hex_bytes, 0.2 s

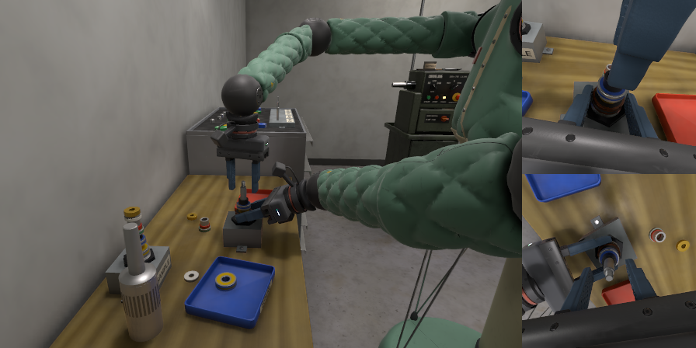R -40 273 670, 0 100 0, -95 0 31, 47. L -37 344 670, -87 41 28, 31 0 95, 46. Camera 414, 0 34 94, 100 -1 0

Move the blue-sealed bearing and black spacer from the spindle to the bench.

8088049518008007FF92D7FE7FF806800800800952
